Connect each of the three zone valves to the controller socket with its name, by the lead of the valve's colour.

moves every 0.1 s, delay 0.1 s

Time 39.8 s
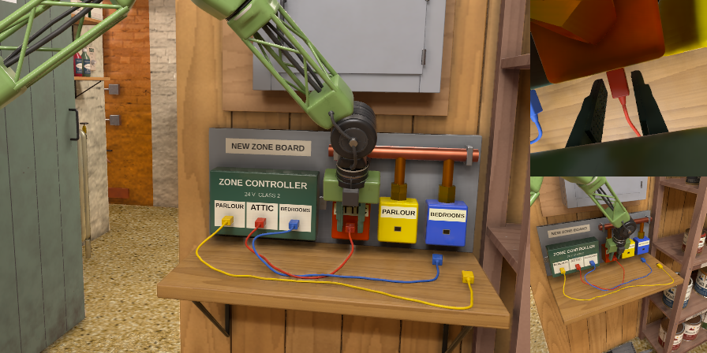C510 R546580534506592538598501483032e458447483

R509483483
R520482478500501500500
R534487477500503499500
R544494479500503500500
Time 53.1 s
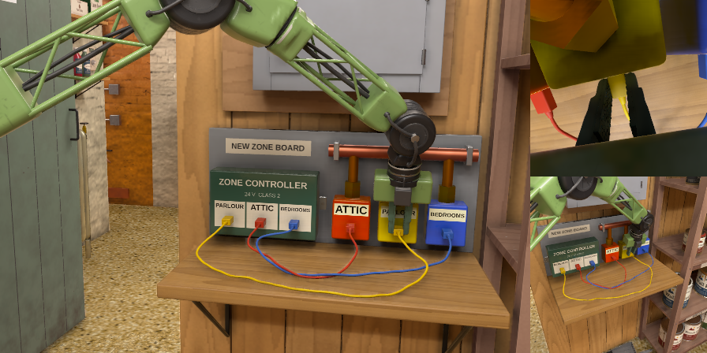C510 R571580529505595532599501483019e471464482

hold
hold
R499500502501500500513
hold
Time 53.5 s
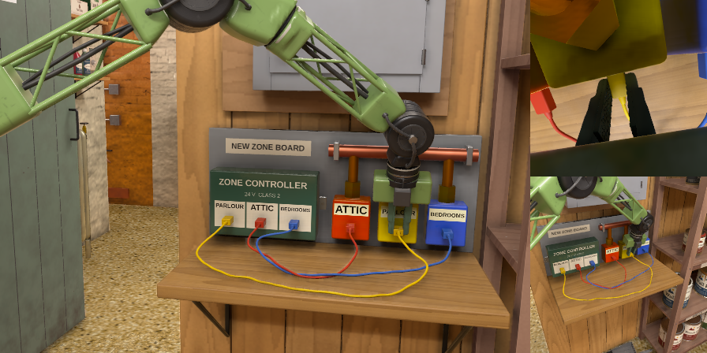C510 R571580529506594533599500483019e471463481

hold
hold
R500498498
R500495496
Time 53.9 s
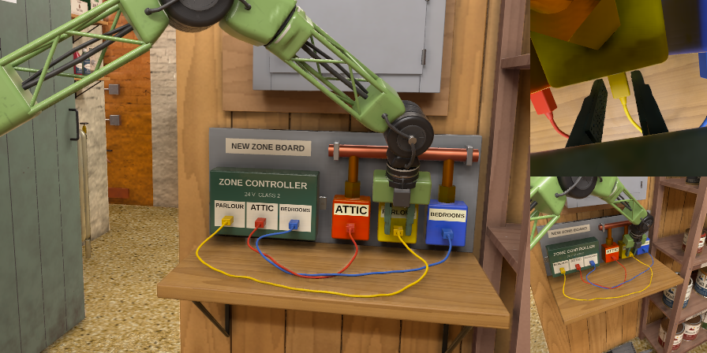C510 R571580529506594533599500483032e471463481

R499489490
R497482484
R496475478
R495472473
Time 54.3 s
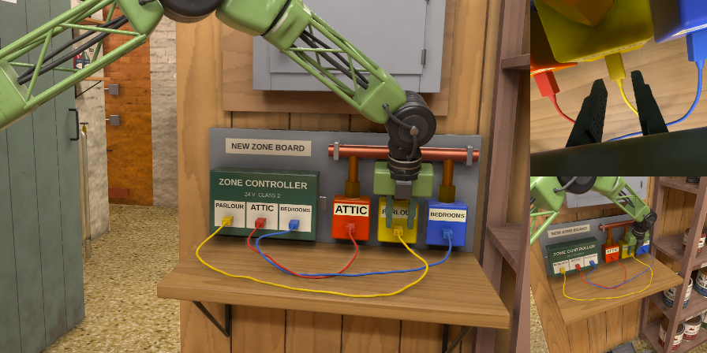C510 R570574524506594533598500483032e469460478

R495472471
R495475474
R496482481
R497489486
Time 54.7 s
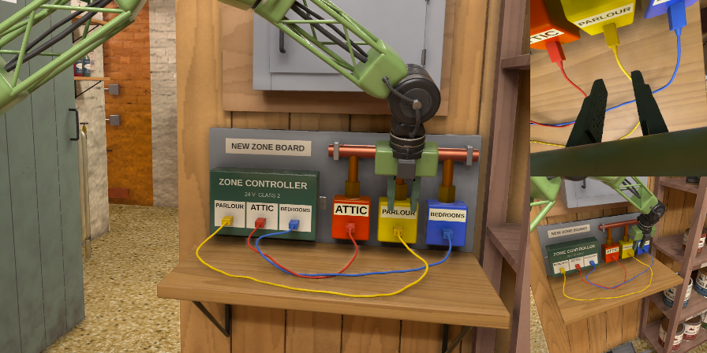C510 R568563512506594534598500483032e464451471

R499494493
R499497498
hold
hold
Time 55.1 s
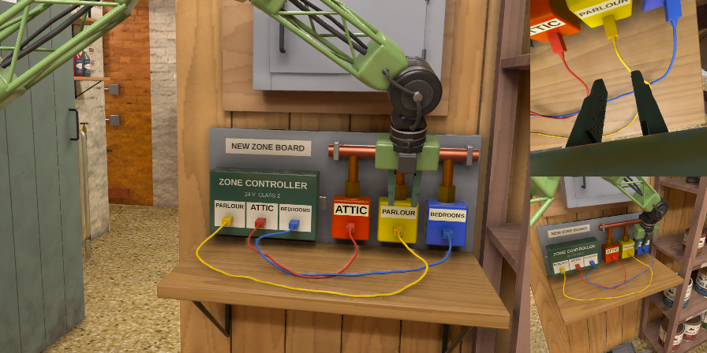C510 R568560510506594533598500483032e463448468

hold
hold
hold
hold
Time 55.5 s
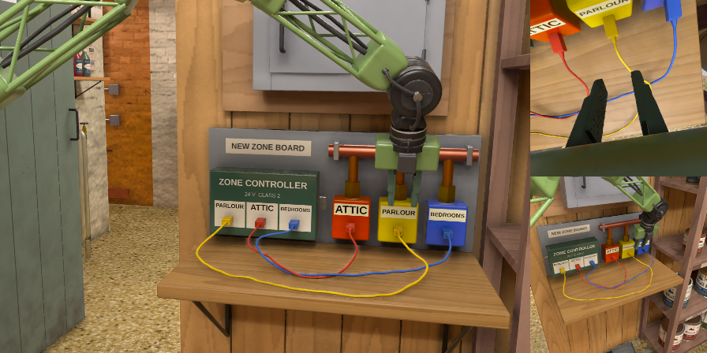C510 R568560509506594533598500483032e463448468

hold
hold
hold
hold
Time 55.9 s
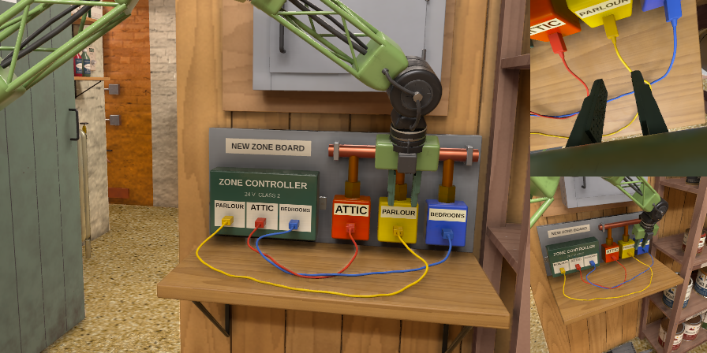C510 R568560510506594533598500483032e463448468

done
